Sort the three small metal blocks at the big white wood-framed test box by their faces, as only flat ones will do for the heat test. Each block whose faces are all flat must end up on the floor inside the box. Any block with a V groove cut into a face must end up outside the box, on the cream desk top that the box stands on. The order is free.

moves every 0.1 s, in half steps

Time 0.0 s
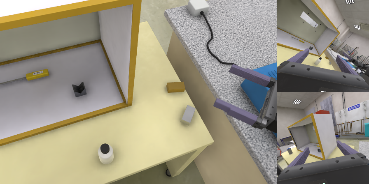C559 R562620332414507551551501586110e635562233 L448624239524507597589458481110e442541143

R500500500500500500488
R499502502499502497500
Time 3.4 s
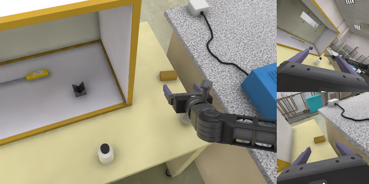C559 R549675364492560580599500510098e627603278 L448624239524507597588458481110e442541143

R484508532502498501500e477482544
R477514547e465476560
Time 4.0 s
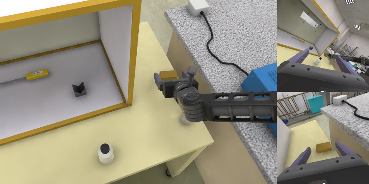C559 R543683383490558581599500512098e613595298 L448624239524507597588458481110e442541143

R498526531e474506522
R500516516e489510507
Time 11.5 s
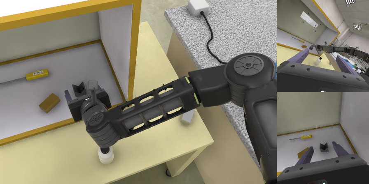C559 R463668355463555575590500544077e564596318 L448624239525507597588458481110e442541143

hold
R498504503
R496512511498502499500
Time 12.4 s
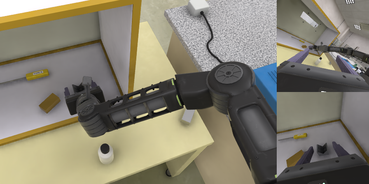C559 R460680364468559574592499540077e557602317 L448624239524507597588458481110e442541143

hold
R502500501
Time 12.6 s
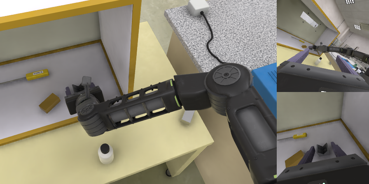C559 R459681365468559574592500540062e556603317 L448624239524507597588458481110e442541143

R502498501500500500460
R502498501500500500460
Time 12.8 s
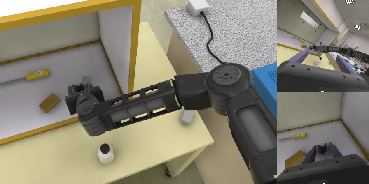C559 R459681366468559574592499540046e556603317 L448624239525507597588458481110e442541143

R501498498500500500460
R503498499500500500490
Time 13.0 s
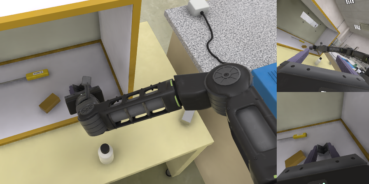C559 R459681365468559574592499540041e556603317 L448624239524507597588458481110e442541143

R503496499500500500490
R507492495500500500490
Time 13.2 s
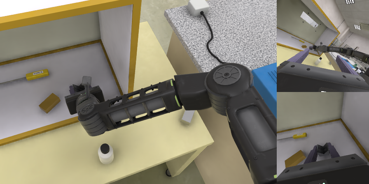C559 R459681365468559574592499540041e557603317 L448624239525507597588458481110e442541143

R513484489500502500500
R523472476
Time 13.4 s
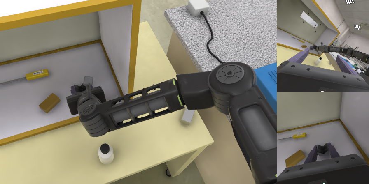C559 R461680364469560574592499539041e558602317 L448624239525507597588458481110e442541143

R537464464500502500500e534476506
R551456451e545468506
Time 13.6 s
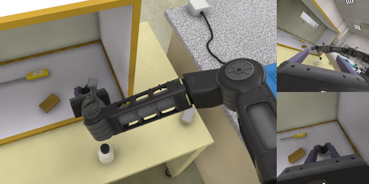C559 R466676359469560574592499539041e562600318 L448624239525507597588458481110e442541143

R561452443500502500500e549466503
R565454436e546450504
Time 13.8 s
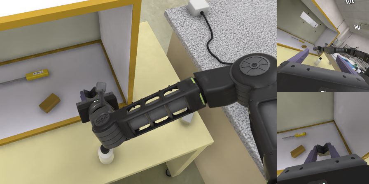C559 R473671353469560574592500539041e568596318 L448624239525507597588458481110e442541143

R568456435e540436503
R571462437498500499500e543444497
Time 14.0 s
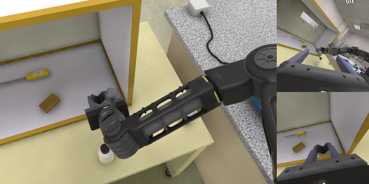C559 R480666346469560574592500539041e572589318 L448624239525507597588458481110e442541143

R574470441498498499500e552458491
R576484456498500499500e558470488
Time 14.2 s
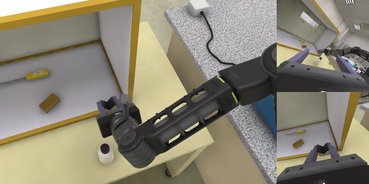C559 R488664340469561573592500540041e578584317 L448624239525507597588458481110e442541143

R578496474e558478483
R585514494500506500500e562486481
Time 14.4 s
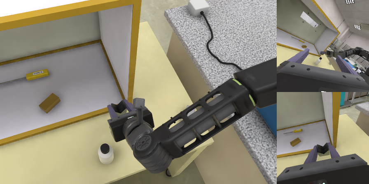C559 R497664338470561573592500539041e585582316 L448625239525507597588458481110e442541143

R593526510500510500500e573500473
R594532522500512500500
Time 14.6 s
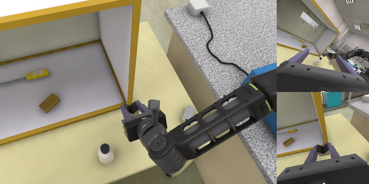C559 R505667339472561574593500536041e592581313 L448624239525507597588458481110e442541143

R592536528502514501500
R590536532502516501500
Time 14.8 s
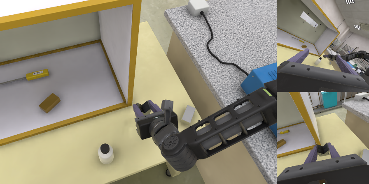C559 R518672343477561576596500529041e599582309 L448624239525507597588458481110e442541143

R589534533503518499500e539504476
R576528528503516499500e527506481
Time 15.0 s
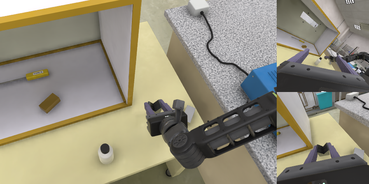C559 R527676347482560578597500523041e604583306 L448624239525507597588458481110e442541143

R560522524503514499500e522508485
R539516516502510501500e515508490
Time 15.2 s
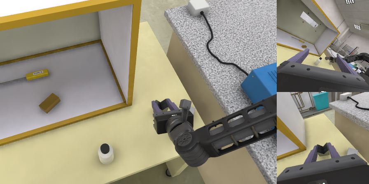C559 R533679350486560579598499518041e607584305 L448624239525507597588458481110e442541143

R522510510e507504495
R510504503500502500500
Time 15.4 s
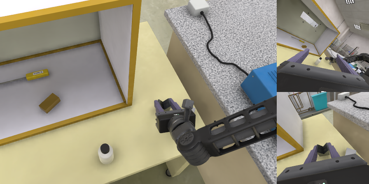C559 R534680351486559579598500517041e608585304 L448624239524507597588458481110e442541143

R504498500
hold
hold
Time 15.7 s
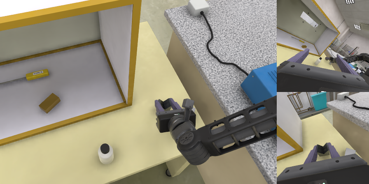C559 R535680351487560579599500517041e608585304 L448624239525507597588458481110e442541143

R500504500
R499514502
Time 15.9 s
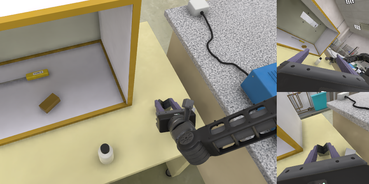C559 R535681351487560579599500517041e608585304 L448624239525507597588458481110e442541143

R498518503502500501500
R498516503
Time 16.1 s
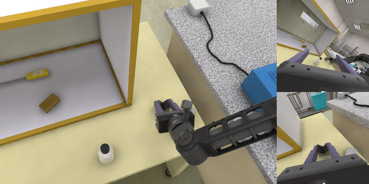C559 R534683352487559579599500517041e607588304 L448624239524507597588458481110e442541143

R499510502
R500506500500500500524
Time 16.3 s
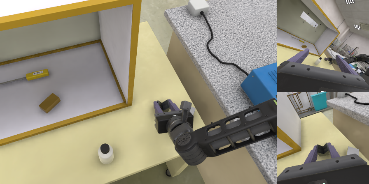C559 R534685352486559579599500517041e607589304 L448624239524507597588458481110e442541143

hold
hold
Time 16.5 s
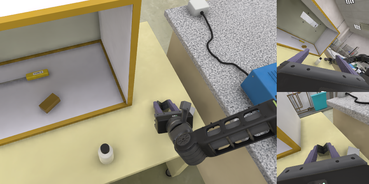C559 R534685352486559579599500517041e607590304 L448624239524507597588458481110e442541143

hold
R501498498
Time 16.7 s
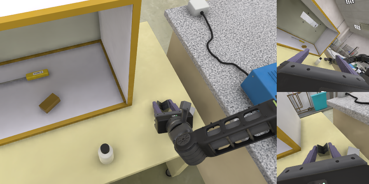C559 R534685352486559579599500517051e607590304 L448624239524507597588458481110e442541143

hold
hold
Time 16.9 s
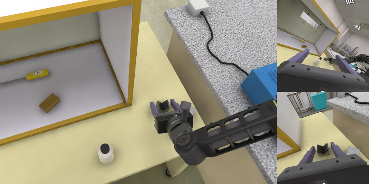C559 R534685352486559579599500517064e607590304 L448624239524507597588458481110e442541143

hold
R501496498
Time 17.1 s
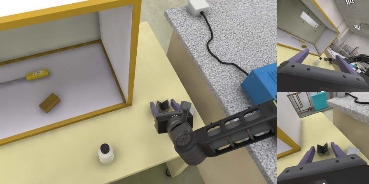C559 R534685352486559579599500517065e607590304 L448624239525507597588458481110e442541143

R502488497
R502476497e502476501
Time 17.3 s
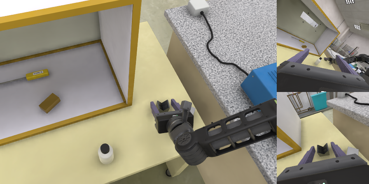C559 R534684352486559579599500517065e607589304 L448624239525507597588458481110e442541143

R502460492497504501500e498464503
R502450489496510500500e499458502 Le500498500
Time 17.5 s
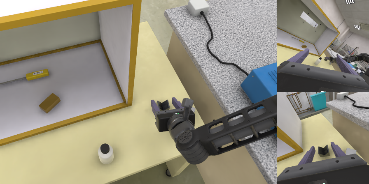C559 R534679351488560579599500515065e607585304 L448624239525507597588458481110e442541143

R505454487491516499500e491466504
R506464485488522500500
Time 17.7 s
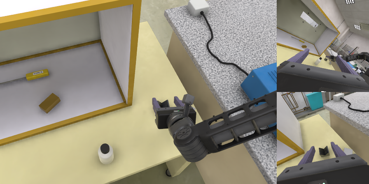C559 R535674350493563577600501508065e607581305 L448624239524507597588458481110e442541143

R510474483487528499500
R516480481484532500500e468468519
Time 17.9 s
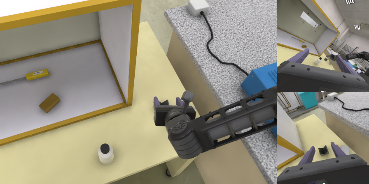C559 R536672347502568574600501497065e605580305 L448624239525507597588458481110e442541143

R522482478484534500500e451434525
R529482473486534501500e449428516
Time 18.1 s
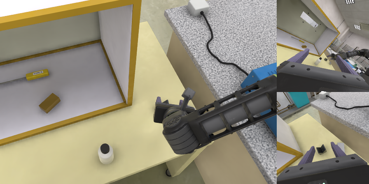C559 R538670346509571570599501487065e600573308 L448624239525507597588458481110e442541143

R543488465489534503500e463438504
R553498457492534502500e474450501
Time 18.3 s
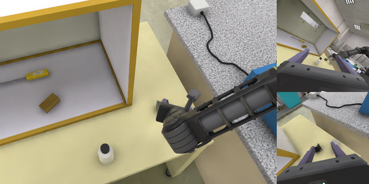C559 R544669341518574564596501471065e596566308 L448624239524507597588458481110e442541143

R556514456495528501500e476470502
R553526461497522501500e481488505
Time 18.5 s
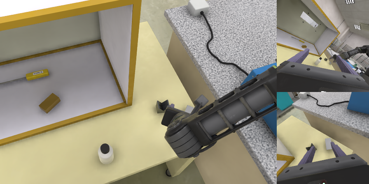C559 R550671336524575561593501462065e594562309 L448624239524507597588458481110e442541143

R537526475498514499500e487502506
R520520489498506499500e493510505
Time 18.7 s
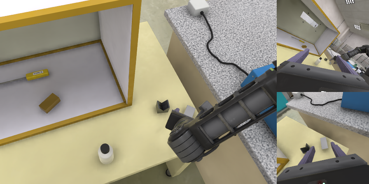C559 R553674334527576560591500458065e592562309 L448624239524507597588458481110e442541143

R509510496
R504502498500502500500
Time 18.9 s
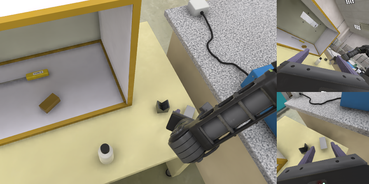C559 R554675334527576559591500458065e592563309 L448624239525507597588458481110e442541143

hold
hold
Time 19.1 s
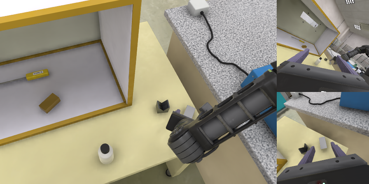C559 R554675334528576559590500457065e592563310 L448624239524507597588458481110e442541143

R504504505
R507512511
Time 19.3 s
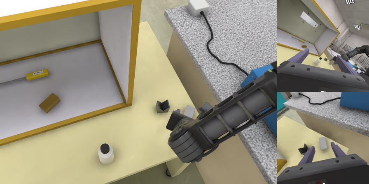C559 R554676335528576559590500457065e592564310 L448624239525507597588458481110e442541143

R511524518
R513534526
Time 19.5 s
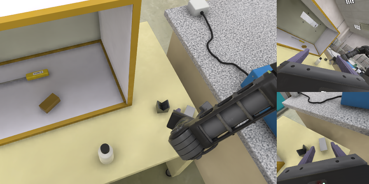C559 R555679337528576559590500457065e593566310 L448624239525507597588458481110e442541143

R515538530
R515536530500500500481e502522504
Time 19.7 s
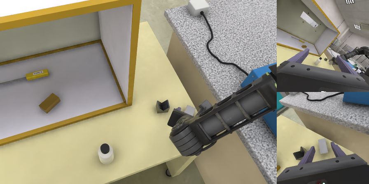C559 R557684341528576559590500457065e594569310 L448624239524507597588458481110e442541143

R513526521e498512503
R507514511
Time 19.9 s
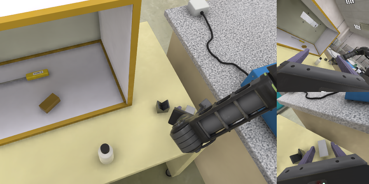C559 R558686343528576559590500457065e594571311 L448624239524507597588458481110e442541143

R502506504
hold
